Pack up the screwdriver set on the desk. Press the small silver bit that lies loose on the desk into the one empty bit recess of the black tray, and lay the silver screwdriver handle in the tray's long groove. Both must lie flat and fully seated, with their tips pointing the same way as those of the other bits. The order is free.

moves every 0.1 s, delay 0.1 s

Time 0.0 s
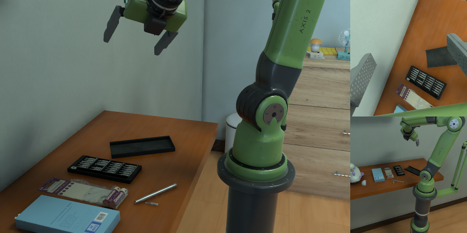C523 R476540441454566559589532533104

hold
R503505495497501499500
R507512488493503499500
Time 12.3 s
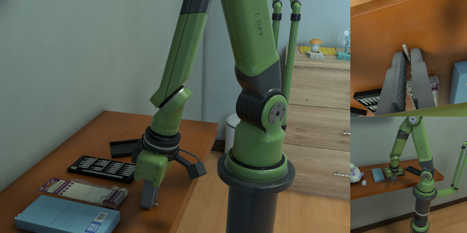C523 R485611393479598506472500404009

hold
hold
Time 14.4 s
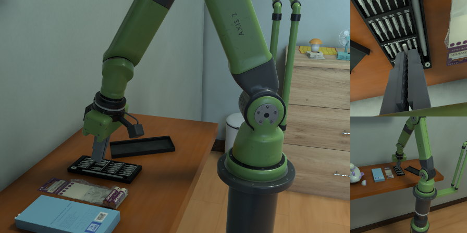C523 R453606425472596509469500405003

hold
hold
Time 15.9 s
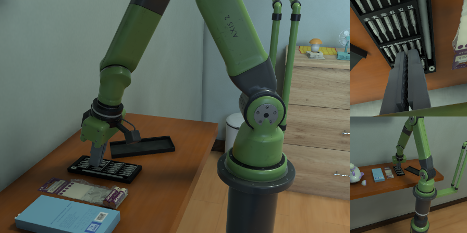C523 R452609426472595509469500405003

hold
R500500499500500500510
R500500499500500500506
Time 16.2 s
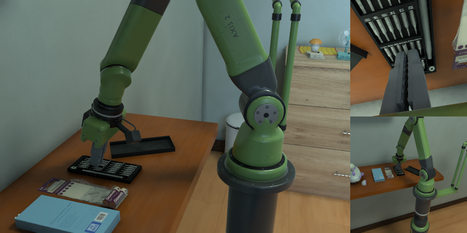C523 R452609426472595509469500405003

hold
hold
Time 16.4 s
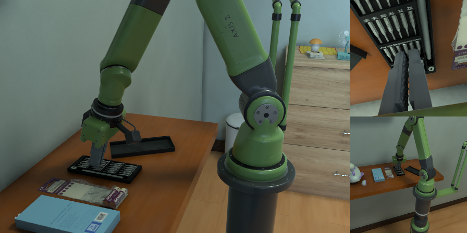C523 R452609426472595509469500405012

hold
hold
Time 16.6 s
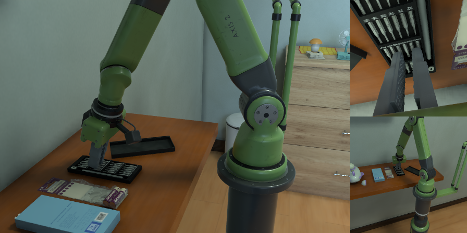C523 R452609426472595509469500405012

R500499500
R501499500
R501498500500500500488
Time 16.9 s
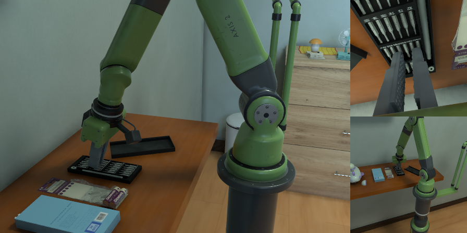C523 R452608426472595509469500405012

hold
R500500500
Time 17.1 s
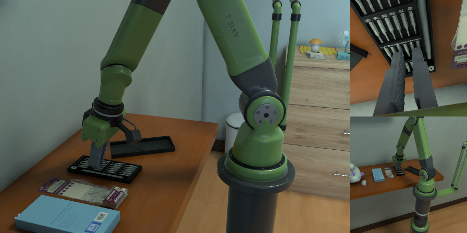C523 R452608426472595509469500405012

hold
hold
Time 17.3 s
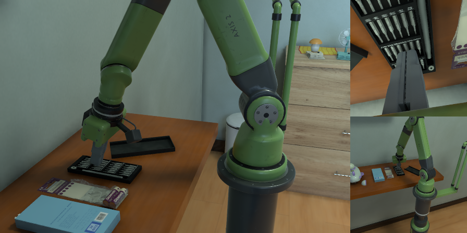C523 R452608426472595509469500405000

hold
hold
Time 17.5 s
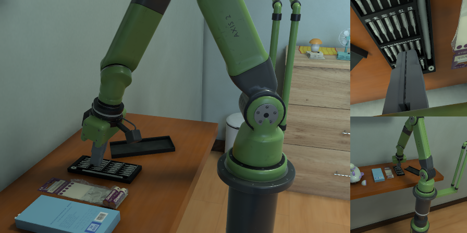C523 R452608426472595509469500405000

hold
R500501500
R500503500
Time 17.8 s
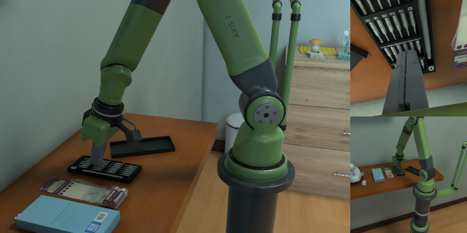C523 R452608426472595509469500405000

R500504500
R500504500
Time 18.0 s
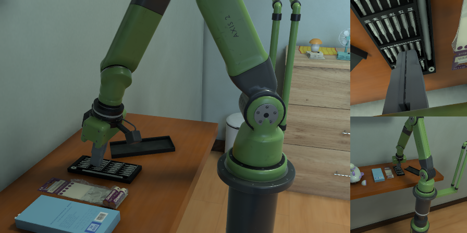C523 R452609426472595509469500405000

R500503500
R500500500
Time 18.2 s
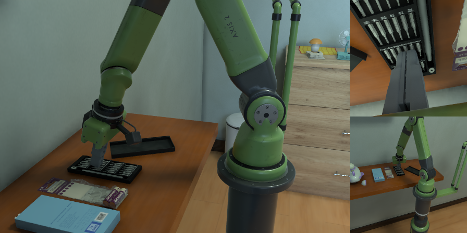C523 R452609426472595509469500405000

hold
hold
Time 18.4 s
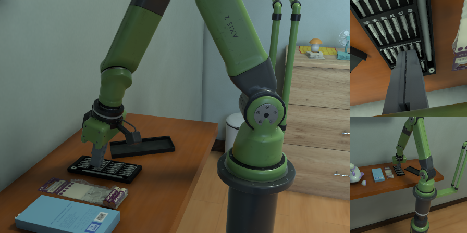C523 R452609426472596509469500405000

hold
hold
